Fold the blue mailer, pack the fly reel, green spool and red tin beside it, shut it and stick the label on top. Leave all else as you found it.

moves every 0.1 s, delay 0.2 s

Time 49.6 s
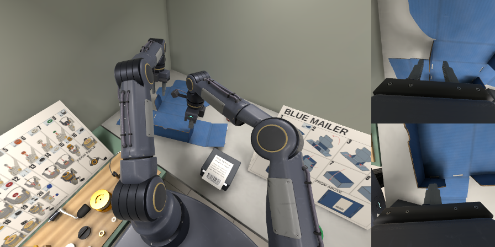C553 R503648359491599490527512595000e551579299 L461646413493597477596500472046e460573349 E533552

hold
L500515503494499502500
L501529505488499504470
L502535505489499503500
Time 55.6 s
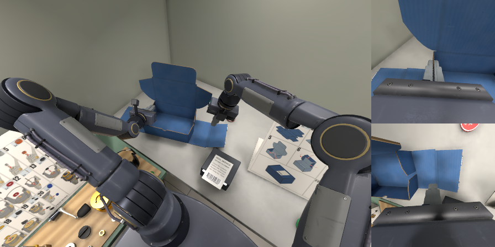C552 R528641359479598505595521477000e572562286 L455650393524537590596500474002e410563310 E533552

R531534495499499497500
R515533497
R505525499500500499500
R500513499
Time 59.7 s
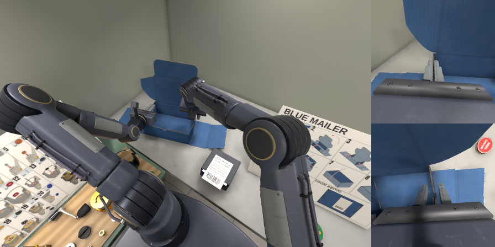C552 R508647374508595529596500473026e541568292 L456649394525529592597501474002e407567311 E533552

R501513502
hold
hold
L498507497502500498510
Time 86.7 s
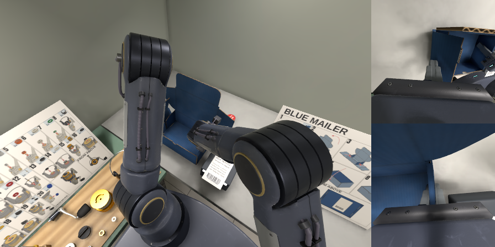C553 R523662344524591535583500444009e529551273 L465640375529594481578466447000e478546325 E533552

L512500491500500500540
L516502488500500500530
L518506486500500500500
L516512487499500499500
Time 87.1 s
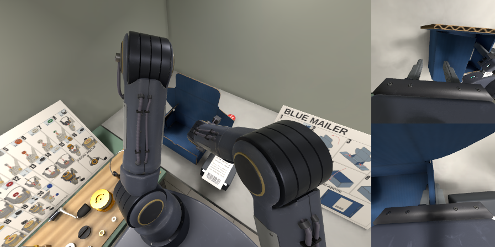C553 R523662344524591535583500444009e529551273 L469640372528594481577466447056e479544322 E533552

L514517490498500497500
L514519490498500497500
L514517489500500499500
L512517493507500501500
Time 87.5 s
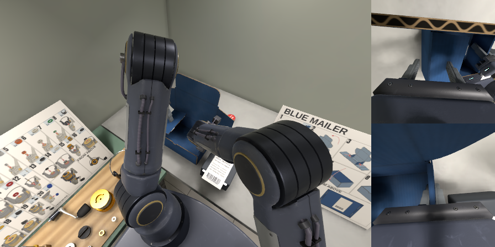C553 R524662344524591535583500444009e529551273 L475645367531593480577463447065e481544321 E533552

L507516499515499502500
L504515503519499502500
L504514505520498502500
L505514506521497502500
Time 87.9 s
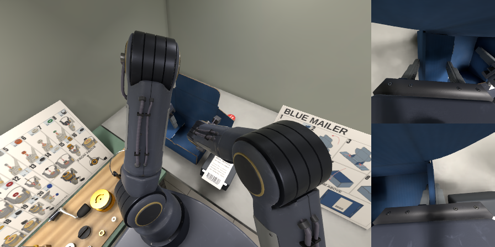C552 R523662344524591535583500444009e529551273 L479653366530595492577471444065e482542319 E533552

R500500499500500500500 L505512505520497502490
L505509505519496502479
L504508506518496501460
L499505506512497501500
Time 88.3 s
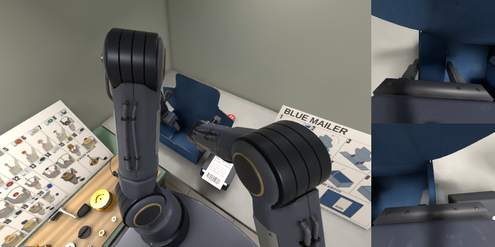C552 R523662344524591535582500443009e529551274 L481658368527595517580488441065e477539313 E533552

L493502507505499501460
L493500508502499500490e492502505
L493497508502499498460
L495497507502500497490
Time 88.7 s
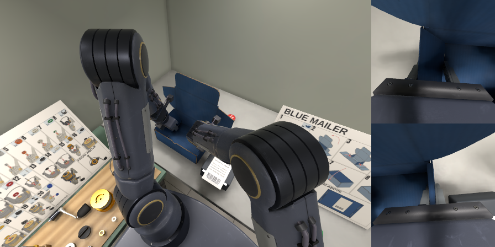C552 R524661345526590536582499443009e528551273 L480661371522591534582501443043e469538314 E533552

L495497506502499499490
L496497504501499500490
L497498502501499500490
L499498501501500499491
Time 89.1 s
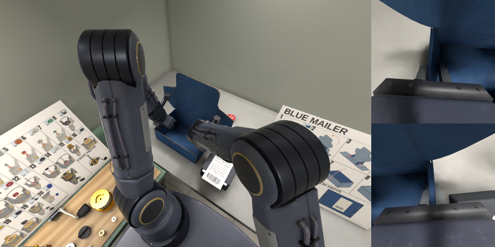C553 R523662345524591534582500443009e528552274 L478661373524591534582500443024e467539315 E533552

L499498501501500500492
L501498500501500500494
L501498500501500500495
L501499499501499500495
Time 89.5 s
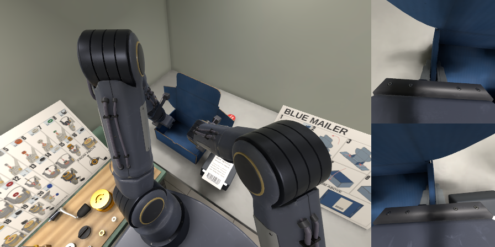C553 R523662344524591534582500443009e529552274 L477661374524591534582500443010e466539315 E533552

hold
hold
L501498500
hold
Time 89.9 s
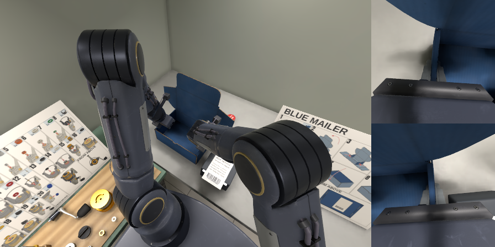C553 R524662344524591534582500443009e529552274 L477661374524591535582500443008e466539315 E533552

hold
hold
L501502500500499499508
L501505500
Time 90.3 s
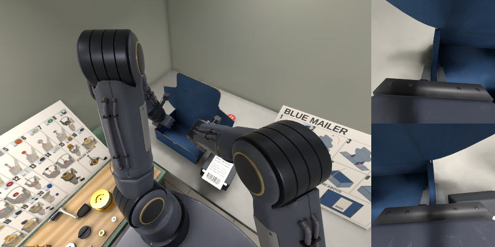C553 R524662344524591534582500443009e529552274 L477661374524591535582501443008e466539315 E533552

L500508500
L500511500
L500514500
L500514500500499500508
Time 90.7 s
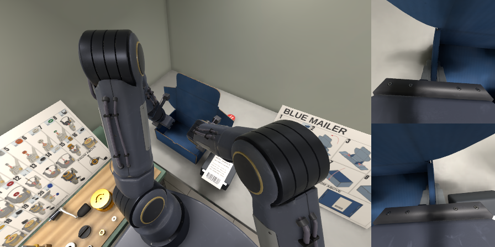C552 R523662345524591534582500443009e528552275 L477662374524591535582500443009e466540317 E533552

L501513501
L502513502
L502513502
R499500501500500500500 L499501501500500500500e500500500
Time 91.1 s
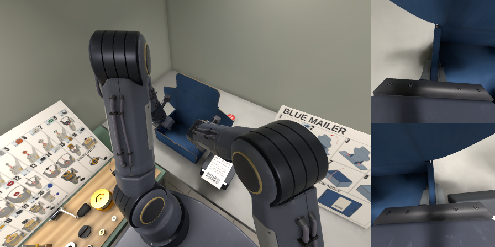C552 R523662345524591534582500443009e528552275 L476664374522592533581502442010e468541320 E533552

Le500499499
L501501503502498498500
L501501502
hold
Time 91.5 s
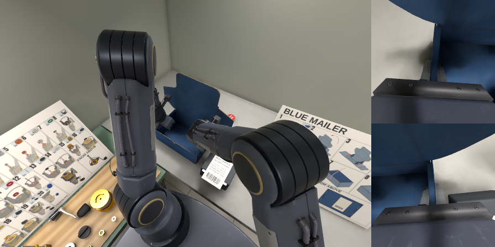C552 R523662345524591534582500442009e528552274 L476664373521593531581501442010e471541318 E533552

L502502503504499498500
L504504504506498496500
L504507505506498495500
L503510504
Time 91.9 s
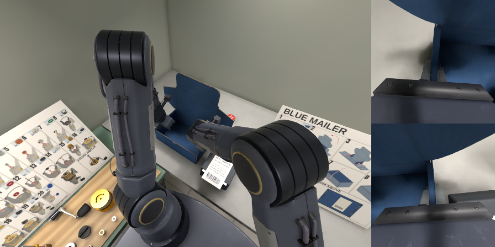C552 R523662345524591534582500442009e528552275 L476664374522592532581501442010e471541319 E533552

L503511503503497497510e475507509
R500500501500500500500 L500501501499500500500e500500500
Le504500499
hold
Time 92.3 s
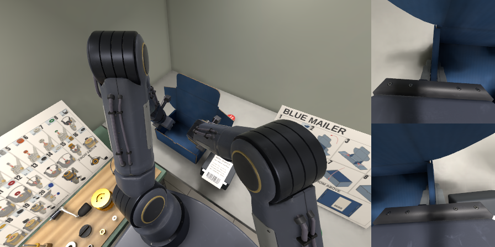C552 R524663346525591534581500442009e529553276 L477664375524591534581501441010e468541321 E533552

hold
L503500503504499497497
L502501502503500498500
hold
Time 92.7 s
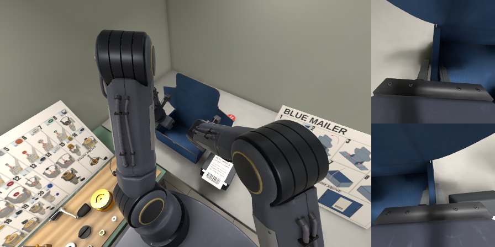C552 R523662345524591534582500442009e529552275 L476664374522592532581501441020e471541319 E533552

L502502501502500499500
hold
hold
L502502500501500499497
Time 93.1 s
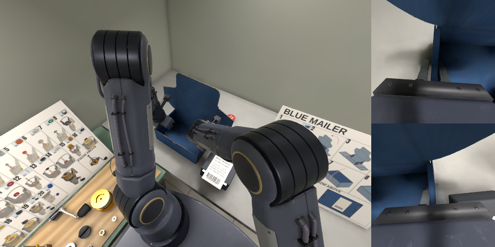C552 R523662345524591534582500442009e529552275 L476664374522592533581501441019e470541319 E533552

hold
R501500499500500500513 L502502501501500499508
hold
hold
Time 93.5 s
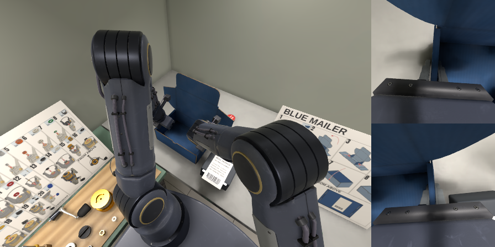C552 R523662345524591534582500442009e529552275 L476664374522592533581501441014e470541319 E533552

hold
R500499500 L502501500
R499492499 L502493500
R498482497 L501483499
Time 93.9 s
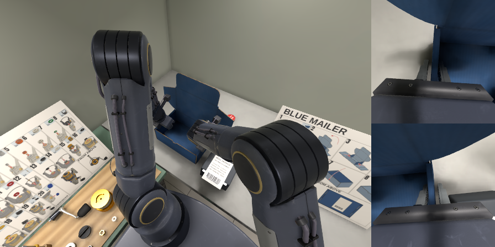C552 R524662345524591534582500442022e529552275 L476664374523592533581501441022e470541319 E533552

R498469495 L498468497
R498459494500500500503 L496457494501500500503e494482461
R500454493500500500540 L493454494501500500478e491484459
R504451492499499500540 L486456496
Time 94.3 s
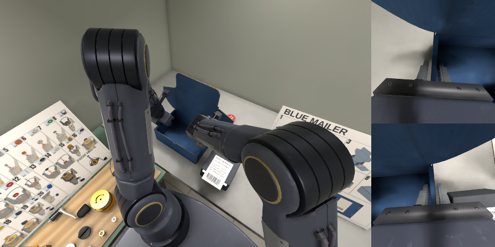C553 R523653344524591534582500442022e531549271 L475655373523591534581501441022e470537311 E533552

R509449490499499500540 L481459497
R517446489499498501540 L480468498e502495479
R524446487498497501536 L482479498e510498490
R531447490497497501500 L490489499
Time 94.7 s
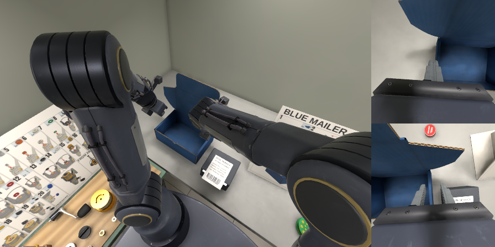C552 R525635341524591533582500443036e539540261 L471639372523591534581501441000e466532295 E533552

R533449496497496502500
R534460509496495502500
R536471522496495502500
R534489537496495502500
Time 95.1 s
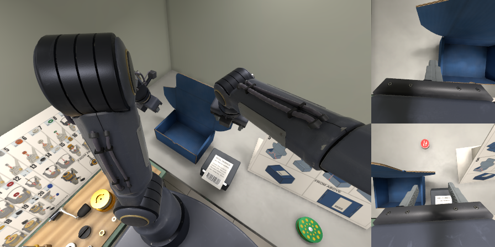C552 R538610339519593531586500448072e553534251 L466633372523591534581501441000e469531293 E533552

R530504547496495502500
R525518550497495501500
R520528550498495501500
R515537546498496501500
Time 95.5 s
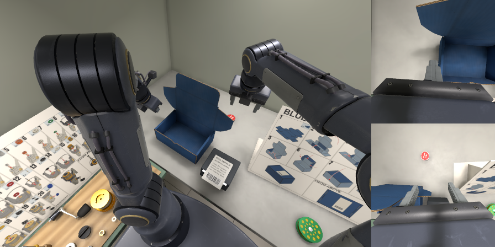C552 R551607355514596526589499455072e559539261 L466633372523591534581502441000e469531293 E533552

R511544541498497501500 L500499498
R507551537499497501500
R503553532499497501500
R501554527499497501500
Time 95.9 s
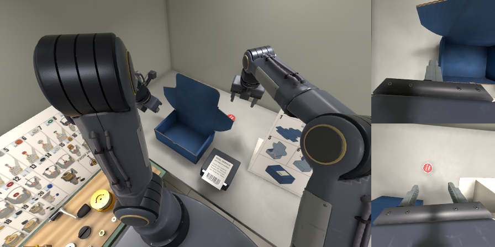C553 R557621372511597523591499459072e559554281 L466633372523591534581502441000e469531292 E533552

R500552523499498501500
R499541517500498501500
R499527511
R500511504
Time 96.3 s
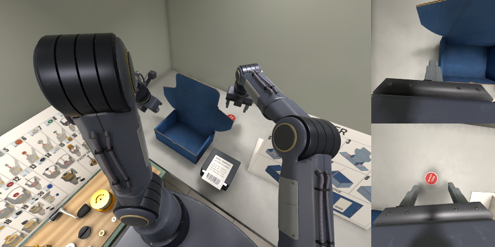C553 R558646385509598520593499463072e559572295 L466633372523591534581501441000e469531292 E533552

R500503500500500500500
R500499499
hold
hold
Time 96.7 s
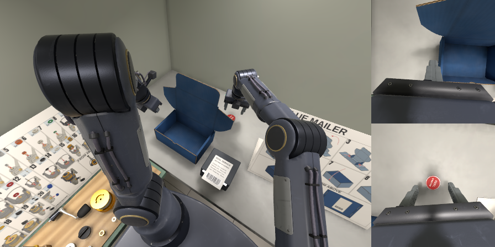C553 R557651388508597521593500464072e559578298 L466633372523591534581502441000e469531292 E533552

L500499499
L500499502501498499500
L501498508504495498500
L503496517507491497500
L502495526510486495500e498501507
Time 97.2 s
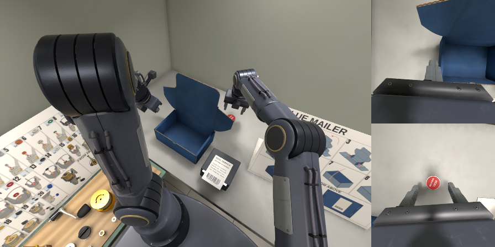C553 R557651388508598521593500464072e558578299 L466633372523591535581501442000e468531292 E533552

L499493533513481494500e497502510
L493492536514476493500e494502510
L485492535514471492500e492503510
L476493529513467492500e491503510
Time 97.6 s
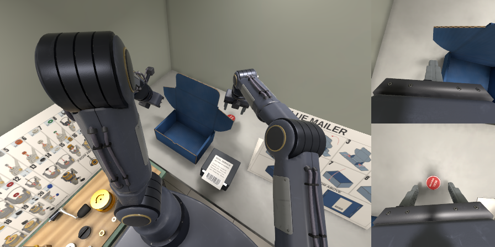C553 R557651388508598521593500464072e558578299 L466632383521584551591503459000e467532295 E533552

L469496521510464493500e490503509
L465500509506463494500e488503508
L464503498504463495500e489503507
L464507487500464495500e490502506
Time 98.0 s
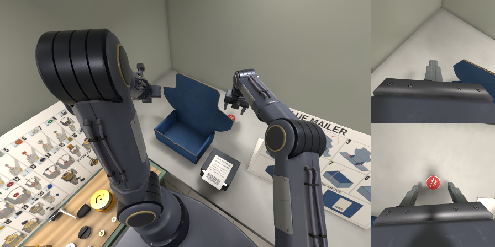C553 R557651388508598521593500464072e558578299 L457630396500572569600496504000e464533299 E533552

L470509481498468496500e492502506
L477511478496473496500e495502505
L484510479496479497500e497502504
L489507482497486498500e498501503
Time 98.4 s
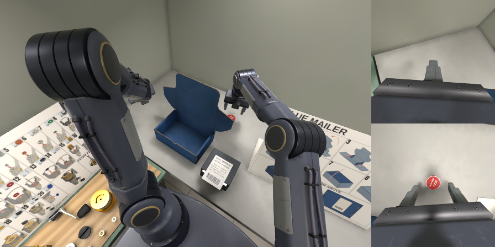C553 R557651388508598521593500464072e559578299 L442633393471572563584489552000e459534301 E533552

L495503489498493499500e499500502
L498500495499497500500e501501502
hold
L501499499
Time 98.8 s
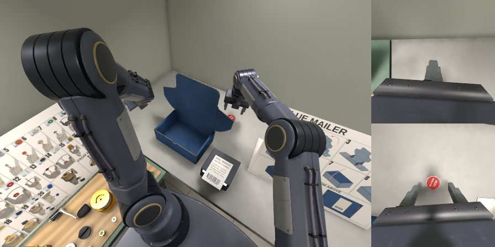C553 R557651388508598521593500464072e559578299 L437636386460576552570489570000e458534302 E533552

hold
hold
L498497500500499500500
L493495502500496501500
L488492504499493503500
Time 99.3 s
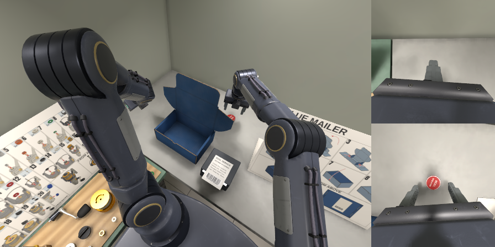C553 R557651388508598521593500464072e559578299 L437636386460576551570489571000e458534302 E533552

L484489506498489503500e505503510
L482487506497487503500e503504512
L482487505496485502500e504505514
L485489503494482500500e505506517
